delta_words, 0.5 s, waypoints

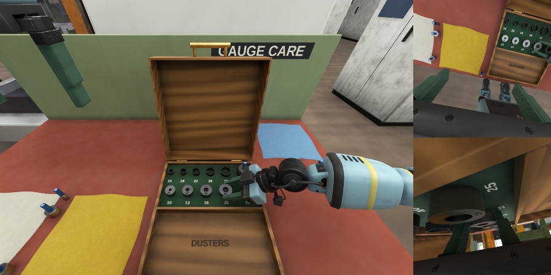R 72 477 271, -75 64 14, -18 0 -98, 43. L -231 94 191, 0 100 0, 100 0 0, 110. Base. Head 0 41. Camera 517, 0 66 75, 100 0 0

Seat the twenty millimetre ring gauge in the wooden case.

R up 1 tipaway 0 open 15 L right 0 B499500500
